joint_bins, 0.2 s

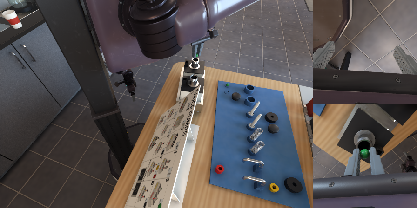R joints 104 3 -110 103 -68 9 92, 370 47 990, 0 0 -100, -99 -12 0, 17. L joints -38 4 16 68 -15 -31 -3, 60 331 543, 0 0 -100, 0 100 0, 110. Torso joints 810. Base. Camera -48 -532 1478, 20 59 -78, 93 -36 -3

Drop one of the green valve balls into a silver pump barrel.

128 128 128 128 128 128 129 32 128 128 128 128 128 128 128 255 128 128 128 128
